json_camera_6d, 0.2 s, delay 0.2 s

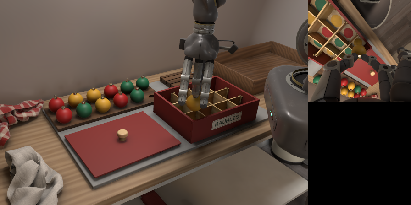R 130 -40 1007, -6 92 40, -22 38 -90, 8, tips 0 -17 176, 30 110 168, 0 15 178, -30 110 168. Base. Camera 628, 3 -87 -49
{"arm": {"position": [0.130, -0.040, 1.007], "rotation": [0.973, 0.141, -0.180, -0.221, 0.377, -0.900], "gripper": 0.008, "thumb": [0.000, -0.017, 0.176], "index": [0.030, 0.110, 0.168], "middle": [0.000, 0.015, 0.178], "ring": [-0.030, 0.110, 0.168]}, "base": [0.000, 0.000, 0.000]}

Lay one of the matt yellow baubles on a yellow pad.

{"arm": {"position": [0.134, -0.033, 1.004], "rotation": [0.974, 0.138, -0.178, -0.217, 0.374, -0.902], "gripper": 0.000, "thumb": [0.000, -0.014, 0.175], "index": [0.030, 0.111, 0.167], "middle": [0.000, 0.011, 0.176], "ring": [-0.030, 0.110, 0.168]}, "base": [0.000, 0.000, 0.000]}
